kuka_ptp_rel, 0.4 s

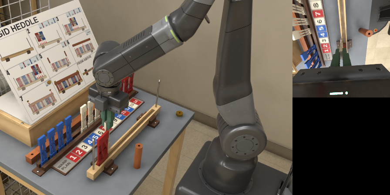R joints -28 24 106 0 50 -62, 421 114 156, 0 0 -100, -100 1 0, 7. Torso joints 503. Base. Camera -11 744 801, 36 -73 -58, -86 -50 9

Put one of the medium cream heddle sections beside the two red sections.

PTP_REL {A1 -0.80, A2 -0.87, A3 1.71, A4 0.00, A5 -0.84, A6 0.80}
GRIP(0.0)
